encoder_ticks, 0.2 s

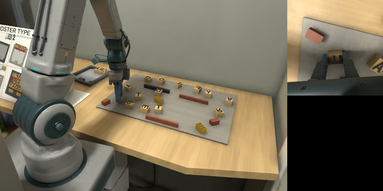R joints 24 18 21 129 -12 35 -95, 430 -39 34, 0 -1 -100, 98 19 -1, 29. Torso joints 485. Base. Camera -306 -354 503, 83 24 -51, 28 -96 2
2327,2254,2290,3519,1906,2442,972,29,485,0,0,2048

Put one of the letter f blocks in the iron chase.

2339,2240,2299,3515,1924,2457,953,25,485,0,0,2048
